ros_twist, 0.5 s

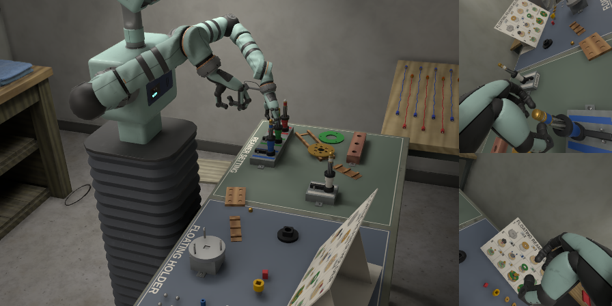R 455 -333 1393, 0 0 -100, 100 0 0, 14, tips 14 21 91, 14 58 92, 5 36 62. L 382 275 1065, -1 1 -100, -70 72 1, 16, tips 14 -19 90, 14 -60 91, 5 -36 62. Base. Camera 888 -1475 1952, -32 81 -49, 94 35 -3

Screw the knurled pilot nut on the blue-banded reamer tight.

right_twist: {linear: {x: 0.001, y: -0.001, z: -0.001}, angular: {x: 0.00, y: 0.00, z: 0.00}}
right_gripper: {position: 0.014}
right_thumb: {thumb_x: 0.000, thumb_y: 0.000, thumb_z: 0.000}
right_index: {index_x: 0.000, index_y: 0.000, index_z: 0.000}
right_middle: {middle_x: 0.000, middle_y: 0.000, middle_z: 0.000}
left_twist: {linear: {x: 0.002, y: -0.003, z: 0.000}, angular: {x: 0.00, y: -0.01, z: 0.90}}
left_gripper: {position: 0.017}
left_thumb: {thumb_x: 0.000, thumb_y: 0.000, thumb_z: 0.000}
left_index: {index_x: 0.000, index_y: 0.000, index_z: 0.000}
left_middle: {middle_x: 0.000, middle_y: 0.000, middle_z: 0.000}
cmd_vel: {linear: {x: 0.000, y: 0.000}, angular: {z: 0.000}}
